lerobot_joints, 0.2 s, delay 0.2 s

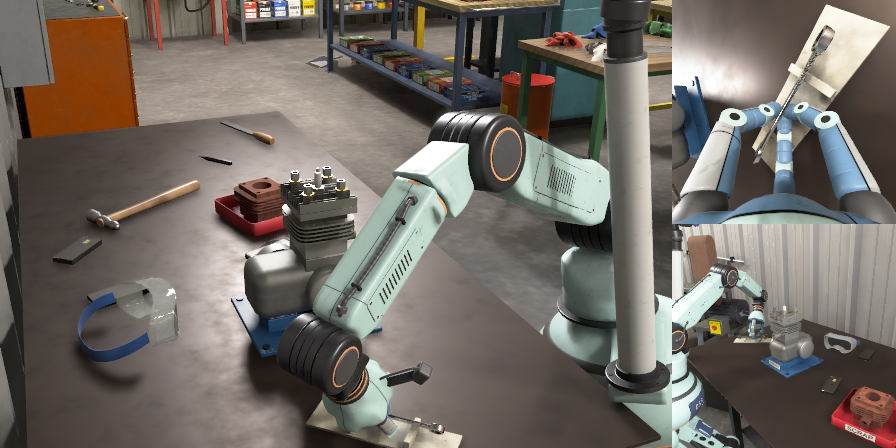R joints -64 50 70 -17 94 -12, 220 413 25, -11 -61 -78, 8 78 -62, 0, tips 0 -12 146, 6 3 146, -5 4 145. Torso joints 207. Base. Camera -22 1242 711, 32 -86 -41, -94 -34 0
{"j1.pos": -64.0, "j2.pos": 50.1, "j3.pos": 69.8, "j4.pos": -17.2, "j5.pos": 94.1, "j6.pos": -11.6, "grip.pos": 0, "thumb_x.pos": 0.0, "thumb_y.pos": -11.7, "thumb_z.pos": 146.2, "index_x.pos": 5.6, "index_y.pos": 3.2, "index_z.pos": 145.6, "middle_x.pos": -5.3, "middle_y.pos": 3.8, "middle_z.pos": 145.3, "t1.pos": 206.9, "forward.pos": 0.0, "left.pos": 0.0, "turn_left.pos": 0.0}

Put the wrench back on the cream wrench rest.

{"j1.pos": -64.1, "j2.pos": 51.4, "j3.pos": 67.8, "j4.pos": -17.4, "j5.pos": 95.9, "j6.pos": -11.6, "grip.pos": 0, "thumb_x.pos": 0.0, "thumb_y.pos": 1.4, "thumb_z.pos": 139.4, "index_x.pos": -10.2, "index_y.pos": -5.9, "index_z.pos": 134.1, "middle_x.pos": 9.7, "middle_y.pos": -5.5, "middle_z.pos": 135.0, "t1.pos": 206.9, "forward.pos": 0.0, "left.pos": 0.0, "turn_left.pos": 0.0}
